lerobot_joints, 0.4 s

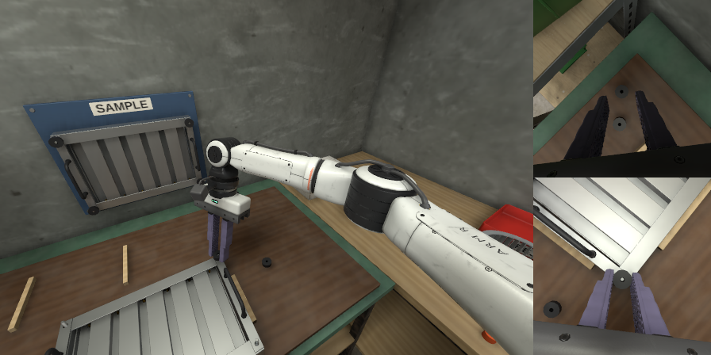R joints 85 7 -85 53 98 -91 -87, 535 -8 66, -18 18 -97, 72 69 0, 24. L joints 105 49 -117 54 93 -79 71, 586 533 109, 10 23 -97, 92 -38 1, 38. Torso joints 393. Base. Camera 156 -25 505, 82 -24 -52, -28 -96 0
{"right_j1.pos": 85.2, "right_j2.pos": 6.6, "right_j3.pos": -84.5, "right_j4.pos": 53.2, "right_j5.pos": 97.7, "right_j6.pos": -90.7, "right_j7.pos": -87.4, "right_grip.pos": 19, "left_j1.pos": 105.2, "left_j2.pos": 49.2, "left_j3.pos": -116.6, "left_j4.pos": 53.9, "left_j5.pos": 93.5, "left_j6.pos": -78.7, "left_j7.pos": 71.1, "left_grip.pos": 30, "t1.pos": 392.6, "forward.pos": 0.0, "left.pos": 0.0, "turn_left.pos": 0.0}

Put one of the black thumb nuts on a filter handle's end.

{"right_j1.pos": 85.0, "right_j2.pos": 6.7, "right_j3.pos": -84.6, "right_j4.pos": 53.4, "right_j5.pos": 97.6, "right_j6.pos": -90.5, "right_j7.pos": -87.3, "right_grip.pos": 27, "left_j1.pos": 98.9, "left_j2.pos": 47.7, "left_j3.pos": -119.1, "left_j4.pos": 50.4, "left_j5.pos": 95.7, "left_j6.pos": -71.5, "left_j7.pos": 70.7, "left_grip.pos": 30, "t1.pos": 393.2, "forward.pos": 0.0, "left.pos": 0.0, "turn_left.pos": 0.0}
